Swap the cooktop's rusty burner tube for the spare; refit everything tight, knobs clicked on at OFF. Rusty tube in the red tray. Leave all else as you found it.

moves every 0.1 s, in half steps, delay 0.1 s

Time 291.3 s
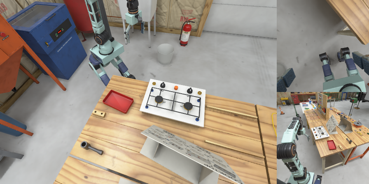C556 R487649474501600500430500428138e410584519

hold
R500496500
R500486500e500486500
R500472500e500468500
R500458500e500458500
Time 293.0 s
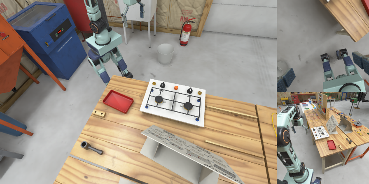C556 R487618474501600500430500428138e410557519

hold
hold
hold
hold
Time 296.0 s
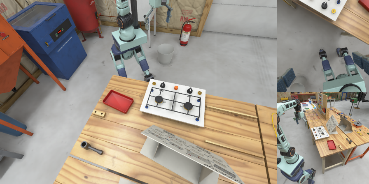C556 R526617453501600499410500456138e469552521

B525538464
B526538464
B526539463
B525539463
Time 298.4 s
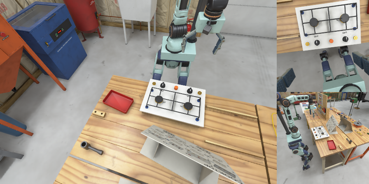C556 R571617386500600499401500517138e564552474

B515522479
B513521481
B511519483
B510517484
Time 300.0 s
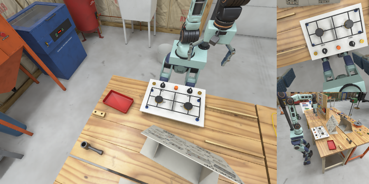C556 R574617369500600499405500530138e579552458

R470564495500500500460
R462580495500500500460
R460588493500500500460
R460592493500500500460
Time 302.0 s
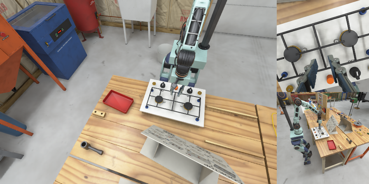C556 R548676364500600500405500530030e573557433

R499542494
R500536500
R500524500
R500512500
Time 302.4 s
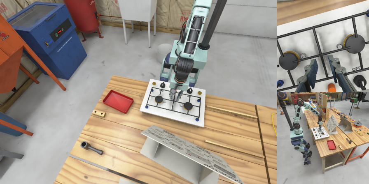C556 R547685362499600500404499529030e572560426

hold
hold
R500498500500500500470
hold
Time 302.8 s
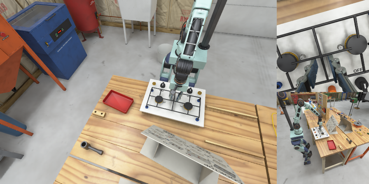C556 R547686362499600500404500529030e571560426

R500500500
hold
hold
hold
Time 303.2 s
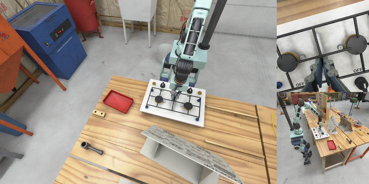C556 R547686362499600500404499529005e571560426

hold
hold
R500494500
R500486500
R500466500
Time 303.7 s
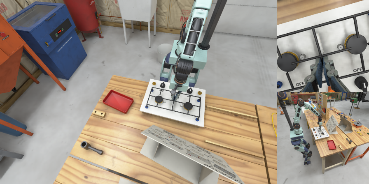C556 R547686362500600500404500529005e571560426

R504450498500498500500
R525446492500484500500
R550454482500470500500
R577474473500466500500
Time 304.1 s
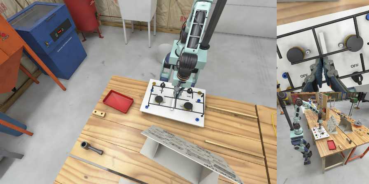C556 R551676361500600500402499521005e573558431

R595492468500464500500
R603500467500462500500
R603498467498462498500
R603498467498464498500
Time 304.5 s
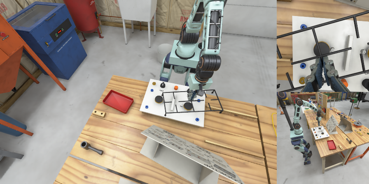C556 R572674353499600500400499492005e577558429

R601498467498464500500
R601498467500462500500
R603498465500462498500
R603498465498464498500
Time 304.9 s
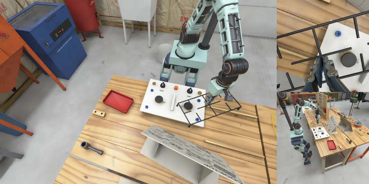C556 R595674346499600501407499464005e582561423

R603498467498464498500
R603498467498462500500
R601498467498464500500
R603498467498462498500
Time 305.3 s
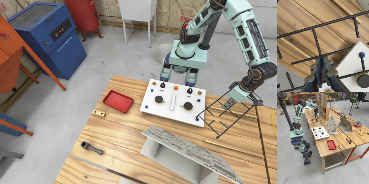C556 R618674338499600500421499439005e588566414

R601498467498464498500
R599502466498464500500
R597510468500462500500
R574534476500462498500
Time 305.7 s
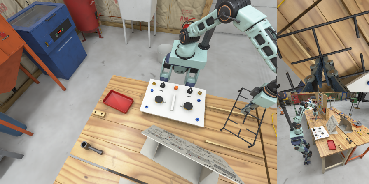C556 R640674331499600500441499419005e597575404

R546562484498462498500
R519582494498464498500
R504586498498468498500
R498574502500482498500
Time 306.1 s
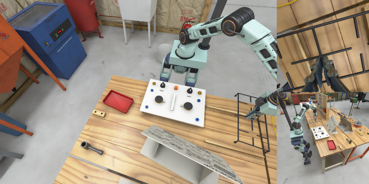C556 R649689328499600500466500406005e603585396

R496554502
R498534500498500500500
R498520502
R500506502
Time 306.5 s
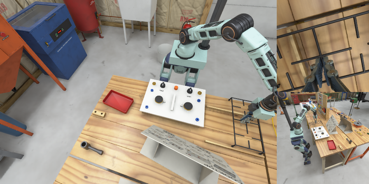C556 R649700328499600499471499404005e604590392

hold
hold
hold
R500504500502500500524
hold
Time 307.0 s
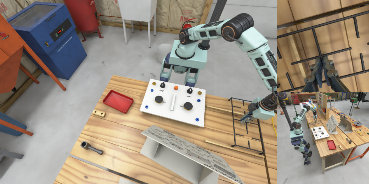C556 R649700328499600499471499404005e604590392

hold
hold
hold
hold
R500496502
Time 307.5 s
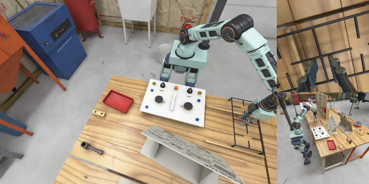C556 R649701328499600499471499404030e604590392

R500476502
R498450500500504500500
R492428503500520500500
R483424513500538500500
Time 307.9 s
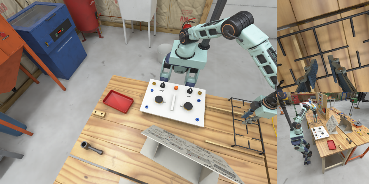C556 R648693328499600499468499405030e603588393

R459442533500548500500
R436466549500550500500
R419484559500550500500
R416492563500550500500
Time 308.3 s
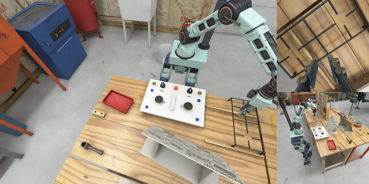C556 R638682336500600499437499422030e598576403

R414494565500550500500
R412494567502550500500
R414494565502548500500
R414496565502548500500
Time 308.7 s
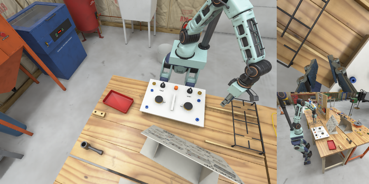C556 R619681351500600499412499452030e591564418

R414496565502548500500
R414496565502548500500
R414496565502548502500
R414494565502548502500
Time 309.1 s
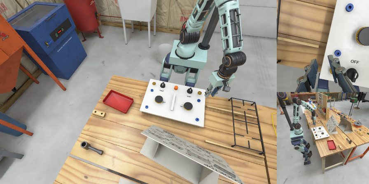C556 R600680365500600499401500487030e585557432

R416494563502548500500
R423496560502546500500
R440498547502536500500
R461498529502522502500
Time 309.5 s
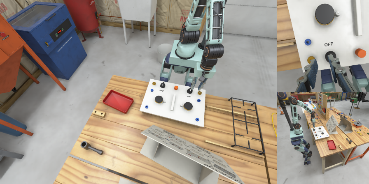C556 R582679379501600499403501522030e580554446

R481500514502510502500
hold
R498500500
hold
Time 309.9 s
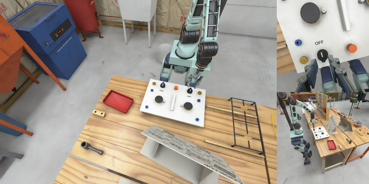C556 R578679381500600499404500529030e580553450

R500502500
R502514500
R502528500
R502538498
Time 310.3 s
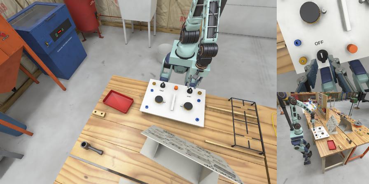C556 R578681381500600500404500529030e580553449

R500538498
R500530500
R500520502
hold
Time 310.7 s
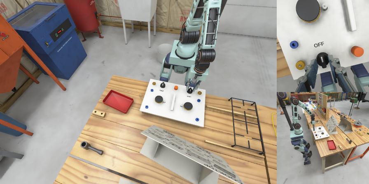C556 R578689381500600500404500529030e580554442

hold
hold
R500500498500500500470
hold
R500500500
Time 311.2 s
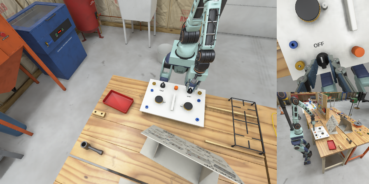C556 R578689381500600500404500529030e580555441

hold
hold
hold
hold
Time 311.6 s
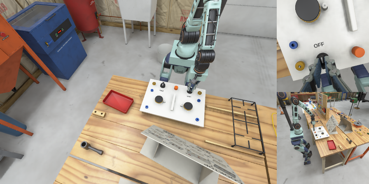C556 R578689381500600500404500529011e580555441

hold
R500492500
R500486500
R500482500
R500482500
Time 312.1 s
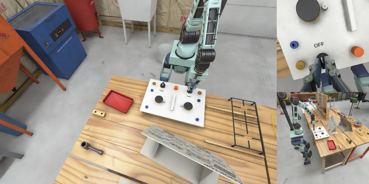C556 R578688381500600500404500529011e580554443

R500472500
R502462496502500500507
R512458477
R524462454
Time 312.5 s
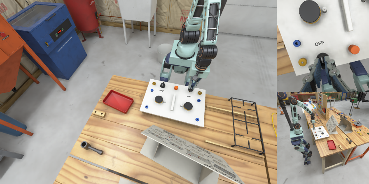C556 R579682381500600500404500529011e580553447

R536476431500500500500
R543494415
R548502410
R548500410
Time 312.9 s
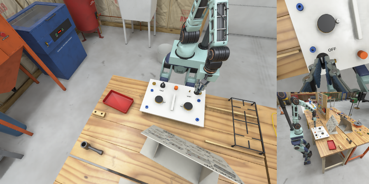C556 R586676367500600501404499529011e581555438

R546500412e524526432
R546500412498500500500
R548500410
R546506412
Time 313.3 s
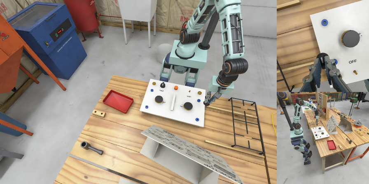C556 R596676348500600501404499529011e586562422

R541530423
R531556440
R517578467
R505590490
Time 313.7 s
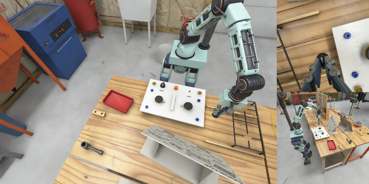C556 R605683331500600502404499529011e590572407

R498586502
R498574502
R498548502
R500526502
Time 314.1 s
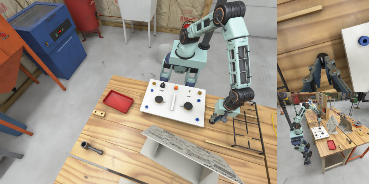C556 R606701329500600501404500529011e592579399

R500510500
hold
hold
R500502500
R500500500500500502518
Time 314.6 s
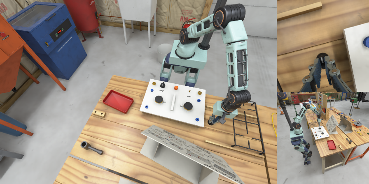C556 R606704330500600500404500529011e592580398

hold
R500500500500500500500
hold
R500496500
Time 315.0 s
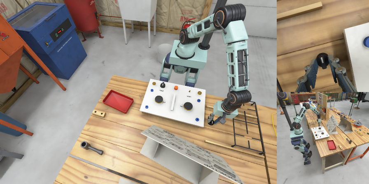C556 R606704329500600500404500529029e593580398

R500476502
R500452502500506500511
R500428502500538500500
R497416508500572500500
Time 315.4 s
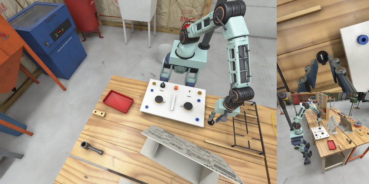C556 R605697330500600500406500535032e592577400

R491428529500590500500
R485450557500596500500
R479476582500598502500
R475492598502598502500
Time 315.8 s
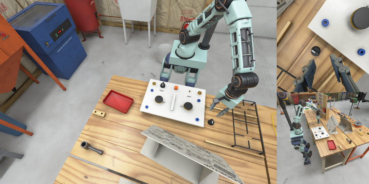C556 R603683339500600499449501586041e594568412

R473500606502598500500
R473500604500596500500
R473500604502596500500
R475500598502590500500
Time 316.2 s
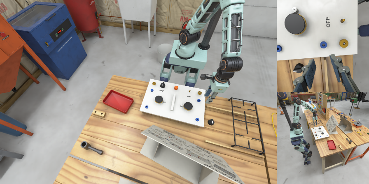C556 R597683361500600499521501598041e593559429

R481502577502570502500
R488502551502546502500
R494502524502524500500
hold
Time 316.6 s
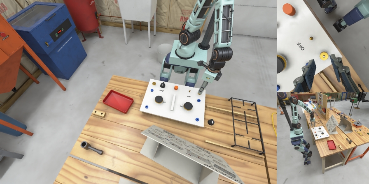C556 R594683376500600499563500578041e588555442

hold
hold
R502514502
R502530502502500502500
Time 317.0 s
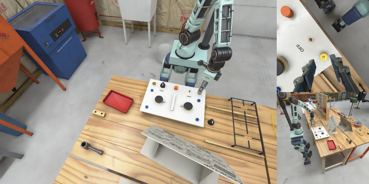C556 R594683376501600500563500577041e588555442

R502538500
R502536500500500500500
R500528500
R500518500
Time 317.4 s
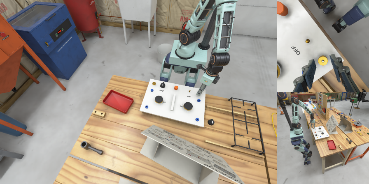C556 R594691377500600501564500577041e591556437

R500510500
hold
hold
R500498500500500500471
